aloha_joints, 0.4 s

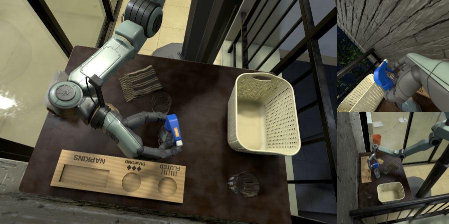R joints -31 39 61 75 -98 -4, 433 502 924, -91 23 -35, 25 97 0, 48, tips 19 18 149, 28 105 150, 5 64 149, -17 79 145. Torso joints 538. Base. Camera 519 597 1401, -22 -29 -93, -87 49 6
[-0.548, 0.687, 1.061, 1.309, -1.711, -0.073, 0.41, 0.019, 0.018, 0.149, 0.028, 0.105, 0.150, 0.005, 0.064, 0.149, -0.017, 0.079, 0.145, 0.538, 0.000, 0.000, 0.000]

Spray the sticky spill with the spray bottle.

[-0.542, 0.658, 1.178, 1.313, -1.697, 0.067, 0.27, 0.020, 0.026, 0.148, 0.027, 0.100, 0.150, 0.005, 0.063, 0.149, -0.017, 0.079, 0.145, 0.538, 0.000, 0.000, 0.000]
